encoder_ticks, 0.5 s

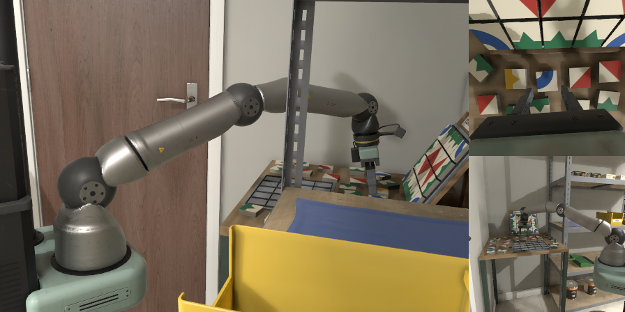R joints 8 61 -2 38 -6 71 -140, 775 -148 42, 14 -16 -98, -74 -67 0, 57. Torso joints 406. Base. Camera -231 -885 443, 56 78 -27, 82 -58 3
2143,2742,2022,2484,1982,2857,455,57,406,0,0,2048

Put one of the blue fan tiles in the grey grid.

2143,2757,2012,2463,1971,2841,459,57,406,0,0,2048
